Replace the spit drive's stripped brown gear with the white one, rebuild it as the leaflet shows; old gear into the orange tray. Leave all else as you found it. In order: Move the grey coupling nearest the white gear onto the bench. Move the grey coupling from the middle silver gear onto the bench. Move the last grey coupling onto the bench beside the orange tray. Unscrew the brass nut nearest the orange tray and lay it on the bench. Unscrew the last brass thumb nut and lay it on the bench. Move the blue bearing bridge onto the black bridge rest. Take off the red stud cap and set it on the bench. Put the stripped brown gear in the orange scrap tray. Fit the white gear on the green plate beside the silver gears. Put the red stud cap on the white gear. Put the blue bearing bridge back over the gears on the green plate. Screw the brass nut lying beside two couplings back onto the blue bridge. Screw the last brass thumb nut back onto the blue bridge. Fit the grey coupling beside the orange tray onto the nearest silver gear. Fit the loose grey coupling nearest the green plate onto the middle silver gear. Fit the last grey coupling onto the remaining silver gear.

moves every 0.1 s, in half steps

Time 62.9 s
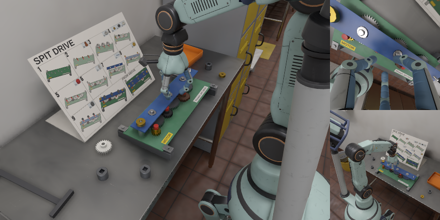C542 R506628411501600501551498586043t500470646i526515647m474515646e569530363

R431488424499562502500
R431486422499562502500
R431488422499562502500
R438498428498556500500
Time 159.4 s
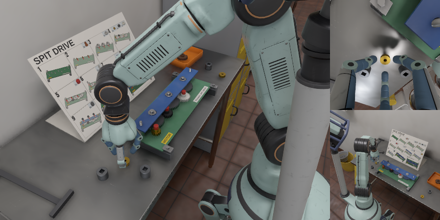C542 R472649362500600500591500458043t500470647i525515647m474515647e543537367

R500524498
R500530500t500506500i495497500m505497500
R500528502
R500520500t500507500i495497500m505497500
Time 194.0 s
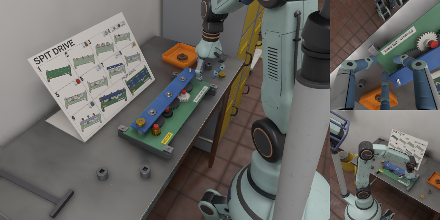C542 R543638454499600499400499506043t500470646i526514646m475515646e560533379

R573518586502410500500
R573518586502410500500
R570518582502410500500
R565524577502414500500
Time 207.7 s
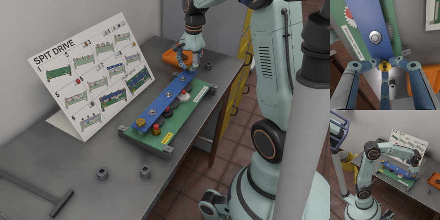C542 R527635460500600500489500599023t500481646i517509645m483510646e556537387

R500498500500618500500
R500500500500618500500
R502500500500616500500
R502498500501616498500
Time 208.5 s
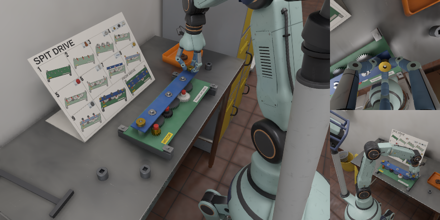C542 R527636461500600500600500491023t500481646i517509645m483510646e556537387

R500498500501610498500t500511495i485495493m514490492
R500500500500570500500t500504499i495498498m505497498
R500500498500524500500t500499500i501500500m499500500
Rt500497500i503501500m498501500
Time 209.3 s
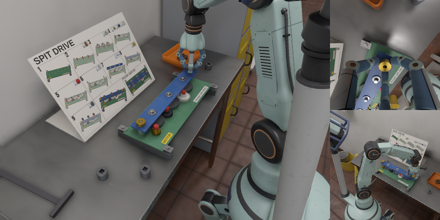C542 R527635460500600500581500442033t500476646i521511646m479512646e555537387

R500500500500492500500i502502500
R500500500500452500500t500498500
R500500500500406502500i501501501
R500500500499386502500
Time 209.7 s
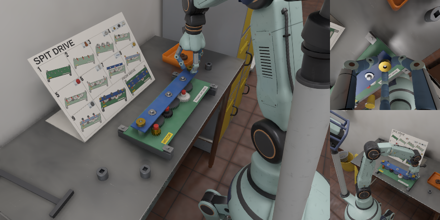C542 R527635460500600500599500485036t500474646i523513646m478513646e556537387

R500500500498382500500
R500500500500382500500
R500500500500382500500
R500500500500382500500
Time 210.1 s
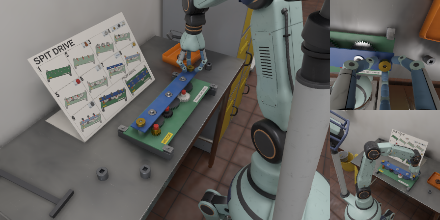C542 R527635460500600500573499568037t500474646i523513647m477513646e556537387

R500500500498382500500
R500500500498384500500
R500500500499384502500
R500500500499382502500
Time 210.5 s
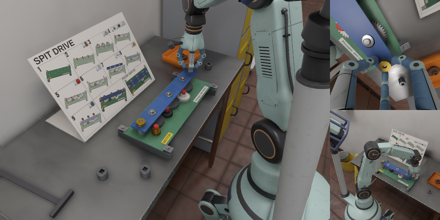C542 R527635460499600500494500600037t500474646i523513647m477513646e556537387

R500500500500382500500
R500500500500382500500
R500500500500382500500
R500500500498382500500
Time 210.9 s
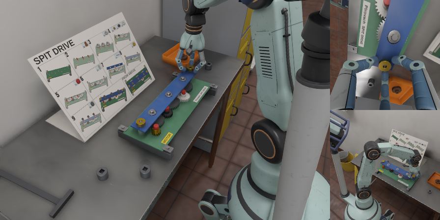C542 R527635460500600500419500558037t500474646i523513647m477513646e556537387

R500500500498382500500
R500500500500380500500
R500500500500382500500
R500500500498384500500
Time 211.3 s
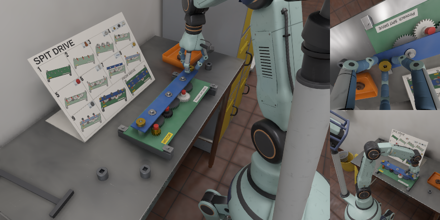C542 R527635460500600500403500474037t500474646i523513647m477513646e555537387

R500500500499382502500
R500500500500380502500
R500500500500382500500t500504500i495497500m504498500
R500500500500382500500
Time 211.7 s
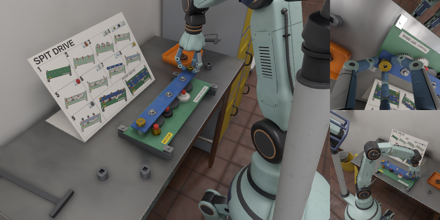C542 R527635460500600500460500408033t500475646i521512647m479512646e555537387

R500500500500390500500t500504500i495497500m504498500
R500500500500432500500t500504500i495497499m504498500
R500500500t500504500i499499499m504498500
Rt500504500m504497500
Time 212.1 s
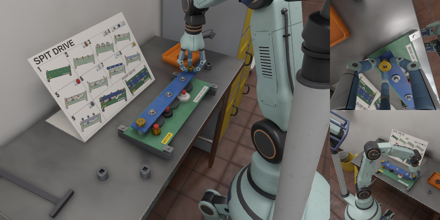C542 R527635460500600500501500400026t500480647i519512647m482511647e555537387

R500500500500500500500t500502499i494496498m504497498
Rt500508496i486491493m511493493
R500500500500508500500t500510495i483489492m515492492
R500500500500550500500i485490492
R500500502500594500500i485491492m513492493
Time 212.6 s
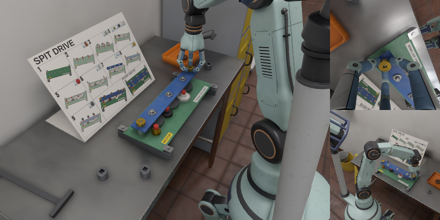C542 R527636460500600500485500401023t500480646i517510647m484511646e555537387

R500500502500614500500t500511495i484491492m513491493
R500498500502616500500t500512494i482490490m515489491
R500500500502618500500t500514494i480489489m517488490
R500500500500620500500t500515493i479488488m518488489
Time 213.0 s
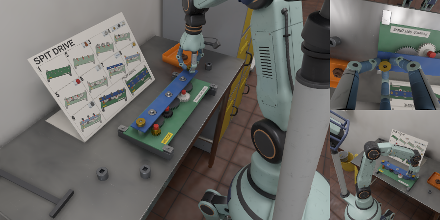C542 R527636460500600500415500448023t500480646i517510646m484510646e556537387

R500498502500618500500
R500498502500618498500
R502498500500618498500
R502500500500618500500
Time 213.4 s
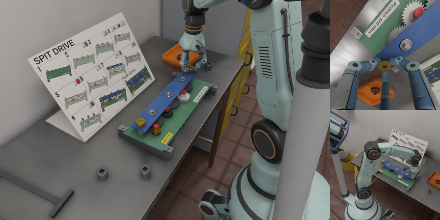C542 R527636460500600500406500533023t500480646i517510646m484510646e555537387

R502500500502618500500
R500498500502618500500
R500498500500618500500
R500500500500618500500
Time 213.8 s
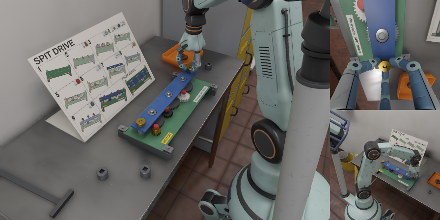C542 R527636460500600500466500594023t500480646i517510646m484510646e556537387

R500500500500618498500i480489488m517487489
R500498500500616498500
R500498500502618500500
R500500498502620500500
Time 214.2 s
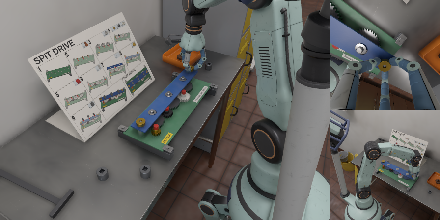C542 R527636461500600500552500585023t500480646i516510646m484509646e555537387

R500498498500618500500
R500498500500618500500
R500500500501616498500
R500498500501618498500
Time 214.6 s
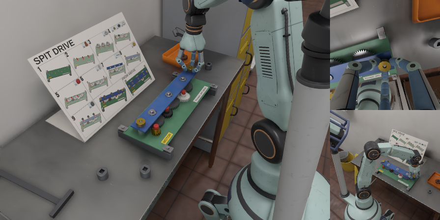C542 R527636460500600500599500513023t500480646i516510646m484510646e555537387

R498498500500618500500
R498500500500610500500t500511494i485491492m514491492
R498498500500570500500t500504499i495497498m505497498
Rt500499500i501500500m499500500
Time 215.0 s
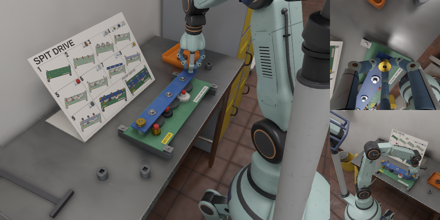C542 R527636460500600500582500443024t500480646i517511646m483510646e555537387

Rt500497500i502501500m497501500
R500500500t500495500i503502500m496501500
hold
Rt500498500
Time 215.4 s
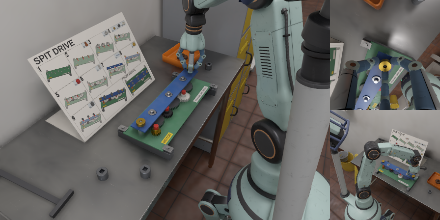C542 R527636460500600500581500442032t500476646i520512647m480512646e556537387

Rt500499500i502501500m498501500
R500500500500492500500t500499500i502501500
R500500500500452500500
R500500500500406500500m499501500
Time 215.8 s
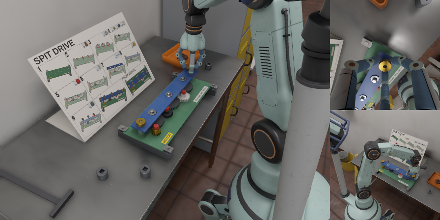C542 R527636460500600500589500455035t500474646i522513647m478513647e556537387

R500500500500386500500i501500500
R500500500500384500500t500499500
R500500500498382500500
R500500500498382500500
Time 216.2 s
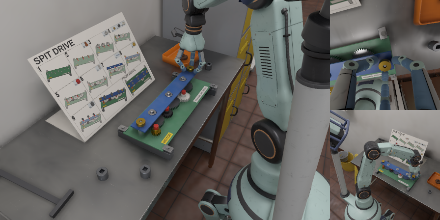C542 R527636460500600500592500540037t500474646i523513647m477513647e555537387

R500500500499384502500
R500500500499382502500
R500500500500382500500
R500500500500384500500
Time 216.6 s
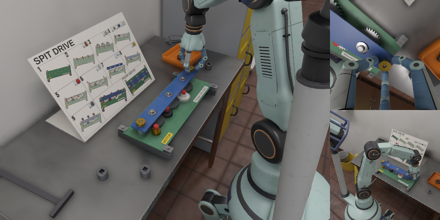C542 R527636460500600500527500596037t500473646i523513647m477513647e556537387

R500500500500384500500
R500500500498382500500
R500500500498382500500
R500500500499382502500
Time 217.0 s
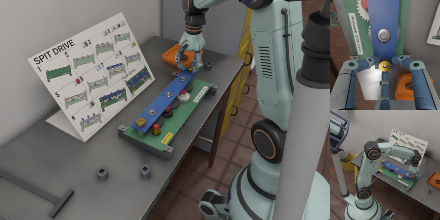C542 R527636460500600500442500582037t500473646i523513647m477513647e555537387

R500500500500382502500
R500500500500384500500
R500500500500382500500
R500500500500382500500
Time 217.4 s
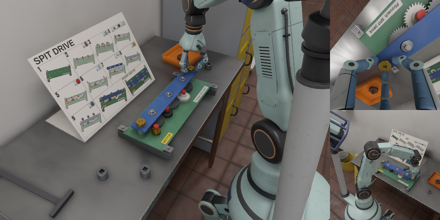C542 R527636460500600500400500507037t500473646i523513647m477513647e556537387

R500500500500382500500
R500500500498382500500
R500500500498384500500
R500500500500382500500t500504501i495497500m504497500
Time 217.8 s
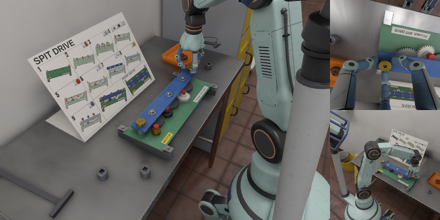C542 R527636460500600499432500427037t500473646i523513647m477513647e555537387

R500500500500380502500
R500500500500390502500t500505500i495497500m504497500
R500500500500432500500t500506500i495497500m504498500
R500500500500476500500t500506500i498498500m505498500
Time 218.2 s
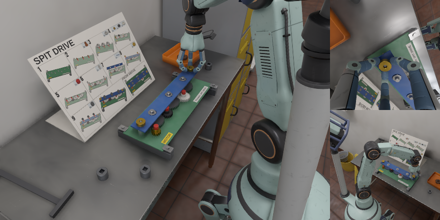C542 R527636460500600500499500400027t500479647i518511647m481510647e555537387

Rt500503500i500499500m501500500
Rt500506497i491494495m508496496
R500502500500510500500t500511494i483490491m516492492
R500502500500550498500t500511494m516491492
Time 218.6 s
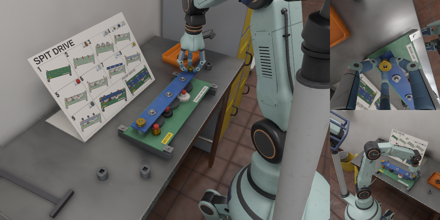C542 R527636460500600500498500400024t500481647i517511647m482510647e555537387

R500500500500594498500
R500500500502612500500t500511495i483490491m515491492
R502500500502616500500t500513494i481490490m517491491
R502500500500618500500t500515493i479489488m519490489
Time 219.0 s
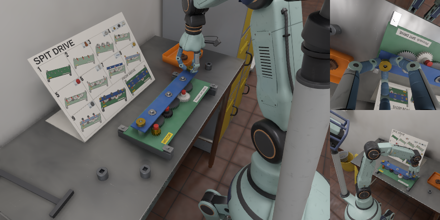C542 R527636460500600500428500430023t500481646i517510647m483509646e555537387

R500500500500618500500i478488487m520489488
R500500500500618498500
R500498498500618498500m519490489
R500498498502618500500
